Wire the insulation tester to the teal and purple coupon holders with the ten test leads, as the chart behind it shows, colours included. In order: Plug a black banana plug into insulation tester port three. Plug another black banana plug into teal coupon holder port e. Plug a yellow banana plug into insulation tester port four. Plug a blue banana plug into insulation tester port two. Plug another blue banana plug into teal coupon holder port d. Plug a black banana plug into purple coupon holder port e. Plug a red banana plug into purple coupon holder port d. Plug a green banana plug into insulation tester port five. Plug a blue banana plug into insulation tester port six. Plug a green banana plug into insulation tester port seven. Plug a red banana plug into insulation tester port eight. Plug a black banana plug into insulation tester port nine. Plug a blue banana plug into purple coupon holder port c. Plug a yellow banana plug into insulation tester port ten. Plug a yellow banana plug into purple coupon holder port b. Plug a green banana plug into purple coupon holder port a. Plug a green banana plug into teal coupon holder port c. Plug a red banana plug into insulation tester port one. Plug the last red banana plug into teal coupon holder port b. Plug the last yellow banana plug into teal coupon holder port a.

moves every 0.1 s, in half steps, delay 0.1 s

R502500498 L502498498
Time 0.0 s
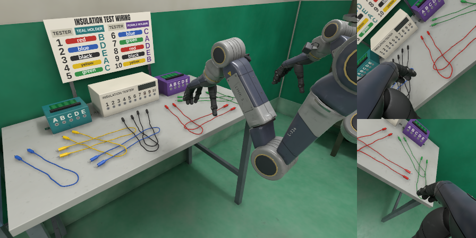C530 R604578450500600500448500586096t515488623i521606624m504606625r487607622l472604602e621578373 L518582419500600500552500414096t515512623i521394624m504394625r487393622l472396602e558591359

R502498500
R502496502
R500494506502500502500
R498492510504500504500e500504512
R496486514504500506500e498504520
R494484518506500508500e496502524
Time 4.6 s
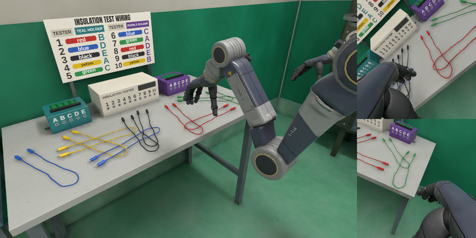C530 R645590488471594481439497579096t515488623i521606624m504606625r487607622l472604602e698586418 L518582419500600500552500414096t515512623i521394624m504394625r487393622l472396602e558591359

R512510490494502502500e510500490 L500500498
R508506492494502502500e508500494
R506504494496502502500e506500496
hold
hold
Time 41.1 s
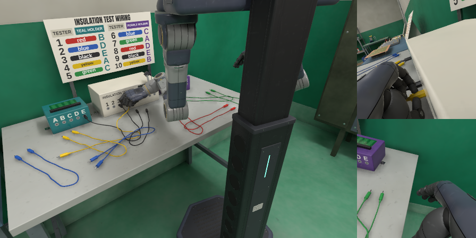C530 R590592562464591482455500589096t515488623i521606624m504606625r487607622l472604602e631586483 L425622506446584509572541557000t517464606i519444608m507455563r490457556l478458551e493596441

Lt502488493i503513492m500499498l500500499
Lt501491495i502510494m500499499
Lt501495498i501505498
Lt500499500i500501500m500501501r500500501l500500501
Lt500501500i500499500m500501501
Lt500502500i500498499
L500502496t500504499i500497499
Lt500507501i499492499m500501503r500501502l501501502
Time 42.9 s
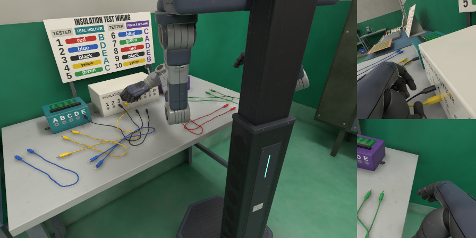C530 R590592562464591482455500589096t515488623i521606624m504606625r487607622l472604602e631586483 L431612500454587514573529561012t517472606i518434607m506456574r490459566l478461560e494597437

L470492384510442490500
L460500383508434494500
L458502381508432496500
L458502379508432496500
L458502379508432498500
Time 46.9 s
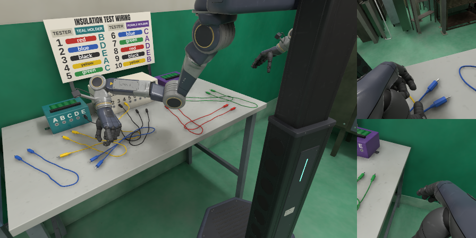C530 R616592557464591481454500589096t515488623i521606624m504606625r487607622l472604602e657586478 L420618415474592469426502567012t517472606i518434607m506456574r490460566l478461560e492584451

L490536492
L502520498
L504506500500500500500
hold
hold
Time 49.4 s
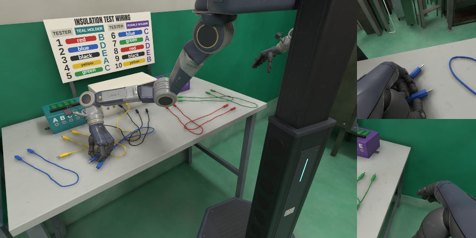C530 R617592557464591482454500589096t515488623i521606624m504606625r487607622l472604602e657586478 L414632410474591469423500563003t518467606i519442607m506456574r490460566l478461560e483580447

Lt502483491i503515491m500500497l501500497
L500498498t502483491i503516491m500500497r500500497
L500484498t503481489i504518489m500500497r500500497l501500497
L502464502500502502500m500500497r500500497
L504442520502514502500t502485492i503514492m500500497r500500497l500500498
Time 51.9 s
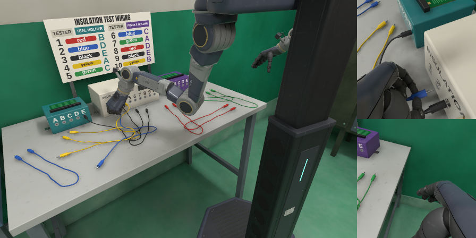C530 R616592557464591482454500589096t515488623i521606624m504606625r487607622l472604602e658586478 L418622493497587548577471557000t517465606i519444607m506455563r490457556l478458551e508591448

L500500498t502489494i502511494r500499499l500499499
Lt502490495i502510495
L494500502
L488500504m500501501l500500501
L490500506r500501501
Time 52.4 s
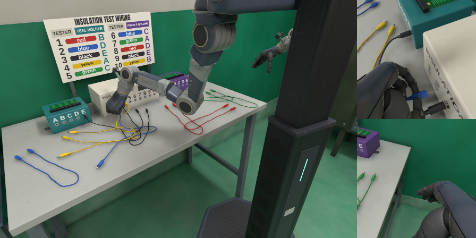C530 R617592557464591482454500589096t515488623i521606624m504606625r487607622l472604602e658586478 L417623494497587548577471557001t517465606i520444608m506454562r490456555l478457550e508591449

L492498508
L494496508
L494492512t504487493i501512493
L494494512t505485491i501514491l501501500
Lt506483490i503515490
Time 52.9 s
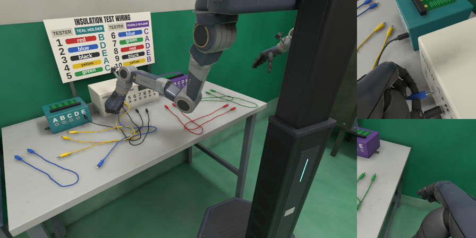C530 R617592556464591482454500589096t515488623i521606624m504606625r487607622l472604602e657586478 L415622495497588548576471558001t515465606i518444608m506455563r490457556l478458551e506589451

Lt506481488i504517488
Lt507479487i505519487
L496496508t507478486i505520486
L502496502
L506498496
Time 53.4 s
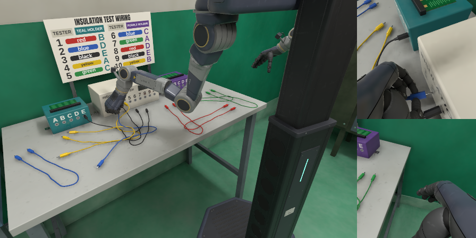C530 R617592556464591482454500589096t515488623i521606624m504606625r487607622l472604602e658586479 L416622495497588548576471558000t515465606i519444607m506455563r490457556l478458551e506589451

L508502490
L510500486
L510500488t504482489i504516490
Lt503486493i503512493m500499499r499499499l500499499
Lt502490495i502509495
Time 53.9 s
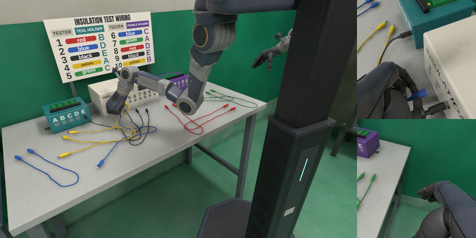C530 R617592557464591482454500589096t515488623i521606624m504606625r487607622l472604602e657586478 L418622493497587549577471557000t519465606i519444608m506455563r490457556l478458551e508591449

hold
hold
L498498502
L496496508
L494496508
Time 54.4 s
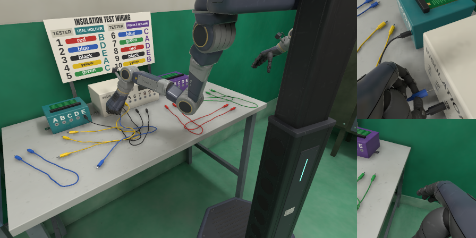C530 R616592557464591482454500589096t515488623i521606624m504606625r487607622l472604602e657586478 L417622494497587548577471557001t519465606i519444608m506454562r489456555l478457550e508590449

L492498508
L490498508
L490496506
L494496504t502487494i502512493m500501501r500501501l501501501
Lt502485492i502514491
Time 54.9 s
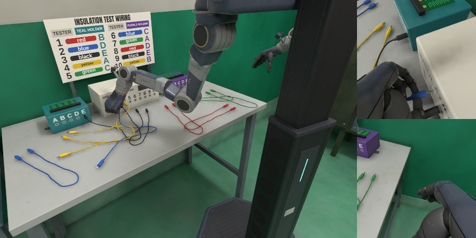C530 R617592556464591482454500589096t515488623i521606624m504606625r487607622l472604602e657586478 L415622495497588548576471558001t518465606i519444608m506454562r489456555l478457550e506589451

Lt503483490i503515490
Lt504481488i504517488
L498498504t504478486i504520486
L494496510502494500500
L492494514500488502500
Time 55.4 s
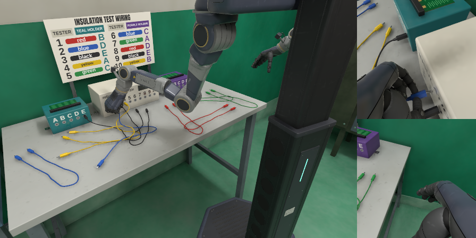C530 R617592556464591482454500589096t515488623i521606624m504606625r487607622l472604602e658586478 L415622496497588548576471558001t517465606i519444608m506455563r490457556l478458551e505589451

L490494516500488502500
L490494518502492500500
L488494518
L486494520
L486496516
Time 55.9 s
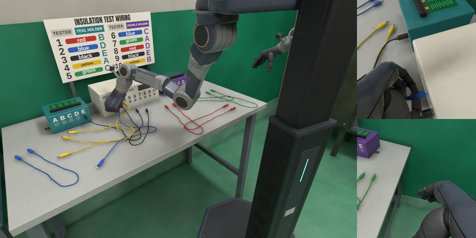C530 R617592556464591482454500589096t515488623i521606624m504606625r487607622l472604602e658586479 L414622498493587548571470564000t516464606i519443608m506455563r490457556l478458551e504587454

L488494516
hold
hold
L494494508502504502500
L498496500500506502500
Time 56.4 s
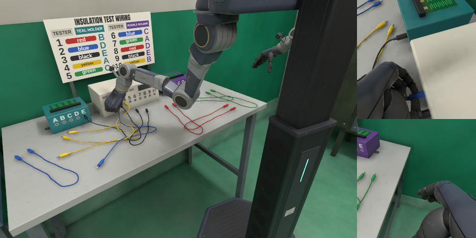C530 R617592556464591482454500589096t515488623i521606624m504606625r487607622l472604602e658586479 L413622498493588548571470564000t514464605i519443608m506455563r490457556l478458551e503587454

L500498496500508502500
L502498494
L502498496502504500500
Lt504480488i504519487
Lt503485491i503515490m500499499r500499499l500499499
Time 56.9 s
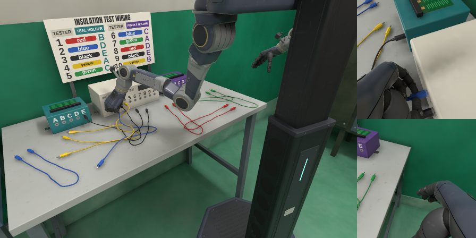C530 R616592557464591481454500589096t515488623i521606624m504606625r487607622l472604602e657586478 L414622498495587549574471560000t516464606i519444608m506455563r490457556l478458551e505588453

Lt502489494i502511493r500499498
Lt502490495i502510494r500499499
hold
L502498496m500501501
hold
L504498496t501489494i502511494l500501501
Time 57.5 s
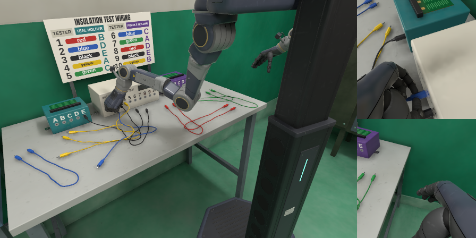C530 R616592557464591482454500589096t515488623i521606624m504606625r487607622l472604602e657586478 L414622498495587549574471560001t516465606i519444608m506455562r490456555l478458550e505588452

Lt502486492i503513492r500500501
Lt502484491i503515490
Lt503482489i504517488l501500500
Lt501491495i502509495
Lt500501500i500501500r500500499l500500499
Lt500502500i500499500l499500500
Lt500503501i499497500
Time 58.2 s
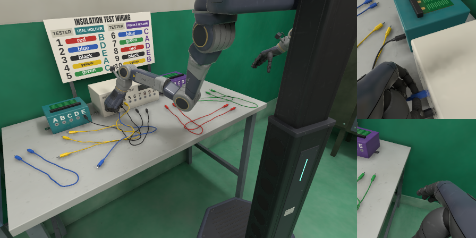C530 R616592557464591482454500589096t515488623i521606624m504606625r487607622l472604602e657586478 L414622498495587549574471560001t516465606i519443608m506455563r490456556l478458551e505588452

L502500496t500504500i499497499
Lt500507501i499492499m500501503r500501502l501501502
Lt500504500m500501507r500501504
Lt501502500m500502507r500502507l502502505
Lt501500499i500499500m500501507r500501505l501501503
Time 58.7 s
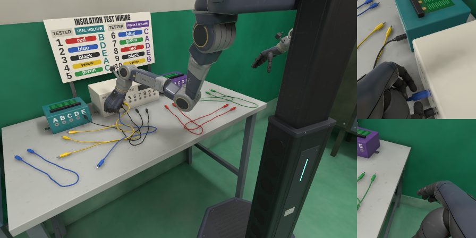C530 R617592556464591482454500589096t515488623i521606624m504606625r487607622l472604602e657586478 L414622497495587549574471560010t516472607i518437608m506456564r490457556l477459551e505588452

Lm500500505l501501506
L500488494r500500502
L500470486498500500500m500499502r500500502
L513452468494504506500r500500502
L535442443488512516500r500500502l500500501
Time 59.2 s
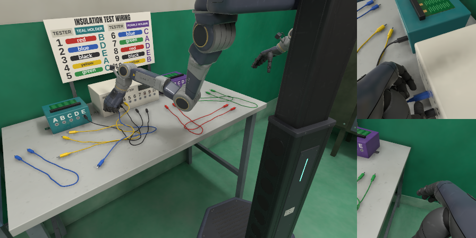C530 R617592557464591481454500589096t515488623i521606624m504606625r487607622l472604602e658586478 L414619496495587548574471560012t517472606i518434608m506457573r490459563l479461559e505588452

L547454437488530518500
L545478447494554510500r500501501
L539496457498570504500r500501501
L535500461500574504500
L535500463500576504500
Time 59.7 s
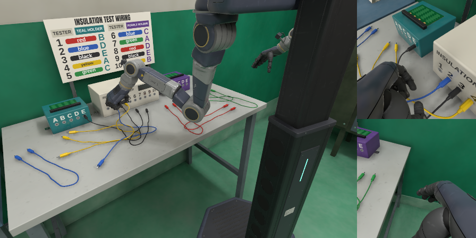C530 R617592556464591482454500589096t515488623i521606624m504606625r487607622l472604602e658586478 L424610483499590543592483536012t517472606i518434608m506456574r490459565l478461560e513595439

L537500465500576504500
L537500465500574502500
L537500465502576502500
L537500465502576502500
L537500465502576504500
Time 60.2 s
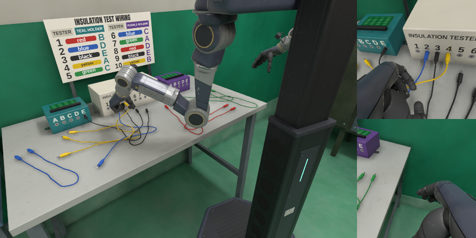C530 R617592557464591481454500589096t515488623i521606624m504606625r487607622l472604602e658586478 L437610473527591532591487460012t517472606i518434608m506456574r490460566l478461560e513596433

L539500465502576502500
L539500465502576502500
L534500469502564502500
L524500480502546500500
L516500486502534498500e482496490
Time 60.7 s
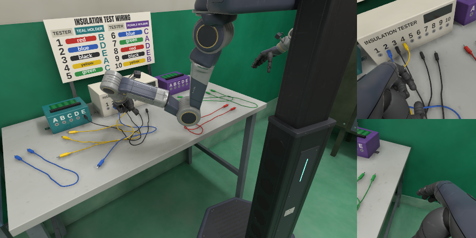C530 R616592557464591482454500589096t515488623i521606624m504606625r487607622l472604602e658586478 L447610463540591510545490411012t517472606i518434608m506456574r490460566l478461560e505594434

L514500486502528500500e483500464
L516500486500528500500e485502442
L518500486500530500500e483500432
L518500484502532500500e481494430
L520500484502534500500e479490434
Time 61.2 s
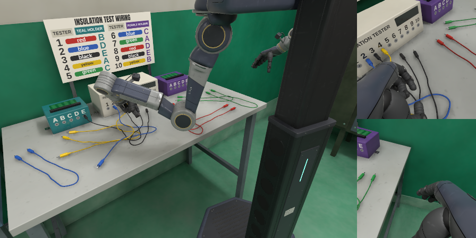C530 R616592556464591482454500589096t515488623i521606624m504606625r487607622l472604602e657586478 L452610459541591499517491402012t517472606i518434608m506456574r490460566l478461560e500594423

L522500484502534498500e477486438
L522500484502538498500e475482440
L528500478502548500500e467474433
L534500473502558500500e461464429
L538502469502562498500e457456433
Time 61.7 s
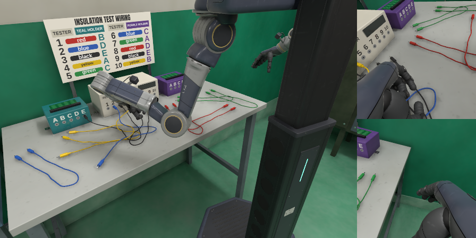C530 R616592557464591481454500589096t515488623i521606624m504606625r487607622l472604602e657586478 L458610454538591485480493402012t517472606i518434608m506456574r490460566l478461560e493589405

L539502467504566498500e455450441
L534500473504556498500e461456457
L524498482502540498500e470466474
L514500490500522498500e482480488
L506500496500508500500
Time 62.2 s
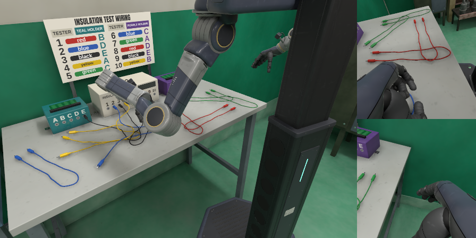C530 R616592556464591482454500589096t515488623i521606624m504606625r487607622l472604602e657586478 L466611446527591470433495426012t517472606i518434608m506456574r490460566l478461560e483578391

hold
hold
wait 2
L500500500
L500500502
hold
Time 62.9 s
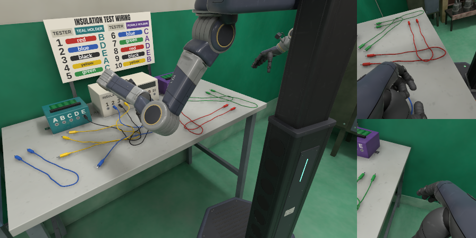C530 R616592556464591482454500589096t515488623i521606624m504606625r487607622l472604602e657586478 L466611446526591469431495428012t517472606i518434608m506456574r490460566l478461560e482577390

hold
hold
B500504500
B500513500
B501526500
B501538500
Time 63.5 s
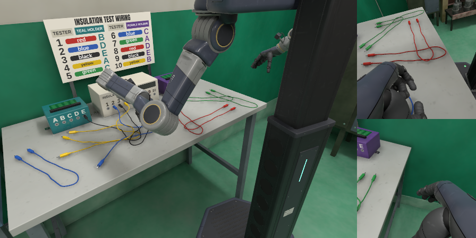C530 R615593556464591481454500589096t515488623i521606624m504606625r487607622l472604602e655586477 L465611446526591469431495428012t517472606i518434608m506456574r490460566l478461560e480577389

B501547500
B501554500
B501558499
B501560499
B502559500
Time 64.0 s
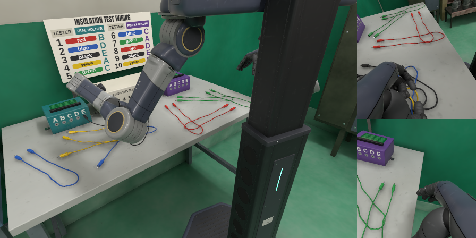C530 R589592546464592482454500589096t515488623i521606624m504606625r487607622l472604602e631586468 L439611436526591469430495428012t517472606i518434608m506456574r490460566l478461560e455577380

B502556500
B501550500
B501542500
B501532500
B500521500
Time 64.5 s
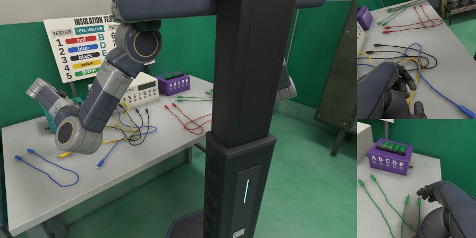C530 R562592536464592482455500589096t515488623i521606624m504606625r487607622l472604602e603586458 L411612426527591469430496428012t517472606i518434608m506456574r490460566l478461560e428577370

B500509500
hold
hold
hold
hold
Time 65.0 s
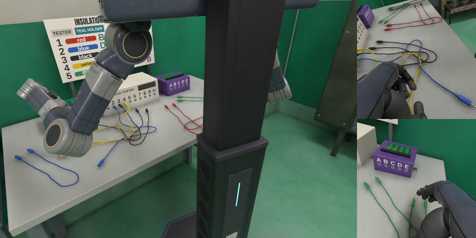C530 R558592534464591482455500589096t515488623i521606624m504606625r487607622l472604602e598586456 L408611424526591469430495428012t517472606i518434608m506456574r490460566l478461560e423577368

hold
hold
L502498498
hold
hold
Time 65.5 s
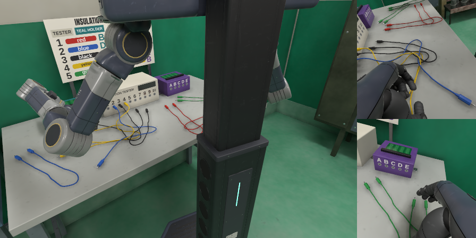C530 R557592534464592482455500589096t515488623i521606624m504606625r487607622l472604602e598586456 L407611424526591469430495428012t517472606i518434608m506456574r490460566l478461560e423577368

B500500501
B495504509
B487511525
B478517542
B471522554
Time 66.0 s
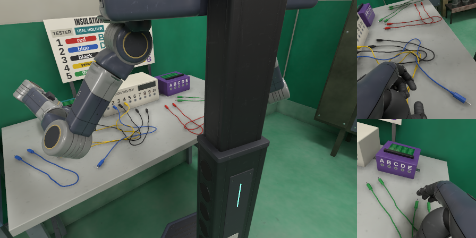C530 R552593533464591480452500587096t515488623i521606624m504606625r487607622l472604602e595586455 L406611418527591469433495426012t517472606i518434608m506456574r490460566l478461560e423577362

B467525559
B469524557
B474520549
B482514534
B491506516
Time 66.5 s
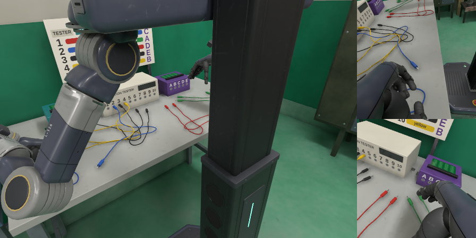C530 R519591514470592474434500576096t515488623i521606624m504606625r487607622l472604602e578586450 L400611372533591477450496414012t517472606i518434608m506456574r490460566l478461560e429577322

hold
hold
hold
hold
hold
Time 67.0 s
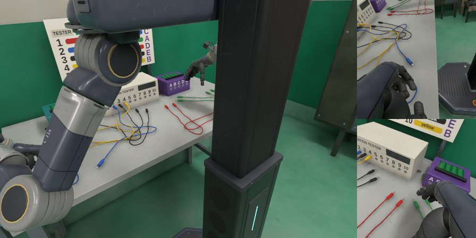C530 R516593514470591472433500574096t515488623i521606624m504606625r487607622l472604602e576586449 L401611368533591477452495412012t517472606i518434608m506456574r490460566l478461560e430577318

hold
hold
hold
hold
L510500514500514500500e486490498
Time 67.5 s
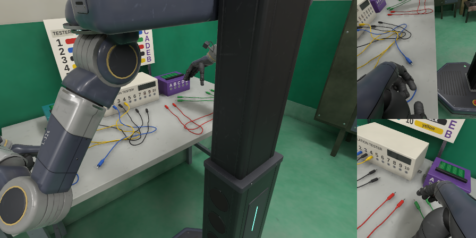C530 R516592513470591473432500574096t515488623i521606624m504606625r487607622l472604602e576586449 L400611367534591477452495412012t517472606i518434608m506456574r490460566l478461560e430577317

L523502534502530500500e466478501
L535504557502548500500e438464511
L545506577502564498500e412448529
L551504587502572498500e393436556
L553504589502576498500e387426586
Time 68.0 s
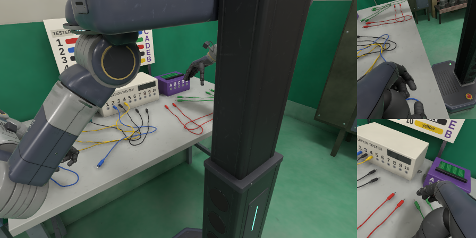C530 R516592513470592473432500574096t515488623i521606624m504606625r487607622l472604602e576586449 L406612376526591469429496429012t517472606i518434608m506456574r490460566l478461560e417569320

L555506589502576496500e396424620
L553512587502576496500e428450643
L551526583502572498500e467486653
L549538575502566498500e494506644
L531548548502542498500e510514596
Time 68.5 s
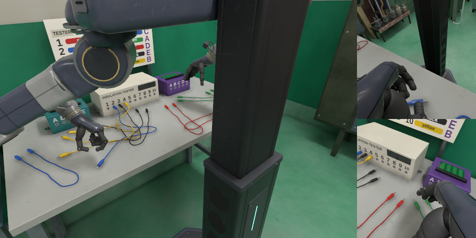C530 R516592513470592473432500574096t515488623i521606624m504606625r487607622l472604602e576586449 L419615401501591459400499494012t517472606i518434608m506456574r490460566l478461560e395555354

L512548518502516500500
L502530500502504500500
hold
hold
hold
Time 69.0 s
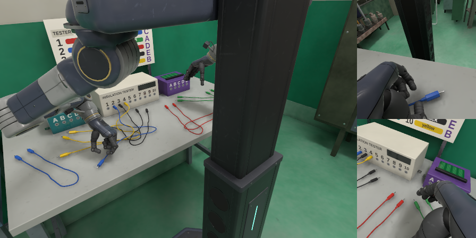C530 R516592513470591473432500574096t515488623i521606624m504606625r487607622l472604602e576586449 L424625409491591460402500521012t517472606i518434608m506456574r490460566l478461560e397558367

L500506486
L498512472
L496518470
L496522474500502500500
L498524484
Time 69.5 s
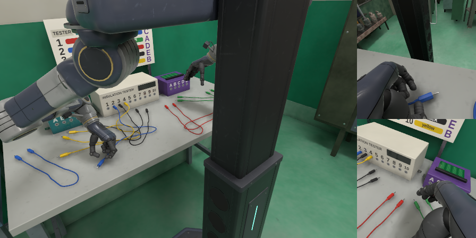C530 R516592513470591473432500574096t515488623i521606624m504606625r487607622l472604602e576586449 L423627406491591460402500521012t517472606i518434608m506456574r490460566l478461560e397559363

L500520494
L500512500
hold
Lt500500501
Lt499500501
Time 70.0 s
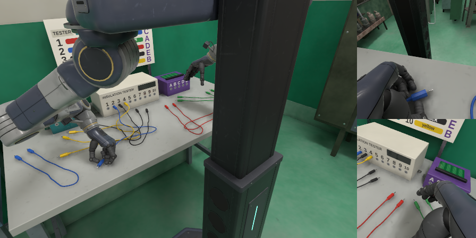C530 R516592513470591473432500574096t515488623i521606624m504606625r487607622l472604602e576586449 L423632403491591460402500522012t518472606i518434607m506456574r490460566l478461560e398561362

Lt500496501i500504501
hold
Lt499496500i500505500
Lt499497500i500505500
Li500505500
Lt500498500i501505500
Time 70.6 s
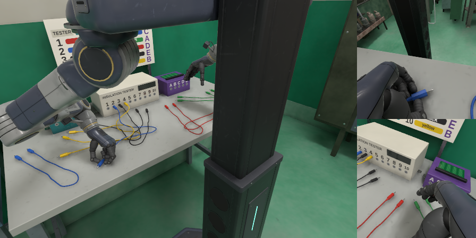C530 R516592513470591473432500574096t515488623i521606624m504606625r487607622l472604602e576586449 L423632404491591460402500522005t518468606i518439608m506456574r490460566l478461560e398561362

Li500503500
Lt500494497i501507496m500500499r500500499l501500499
Lt501485492i503514491m500500497r500500497l501500497
Lt502479487i504519486
L502496498t502482489i504516489m500500497r500500497
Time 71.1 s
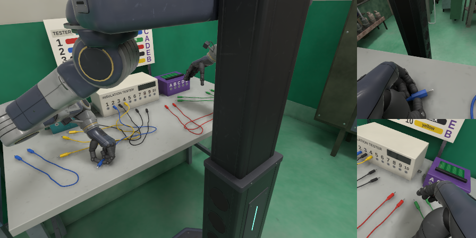C530 R516592513470591473432500574096t515488623i521606624m504606625r487607622l472604602e576586449 L423632404491591460402500522001t518465605i519443607m506456573r490460565l479461559e398561363

L502482498t502480488i504519488m500500497r500500497l501500498
L500464500500496500500t502484491i503516491m500500497l501499498e490482494
L494444506502480502500t501489494i502512494m500500497r500500497l500500498e486476482
L488434516500462504500t501491495i502509495m500500497r500500497l500500498
L480450524500444504500m500500497l500500498
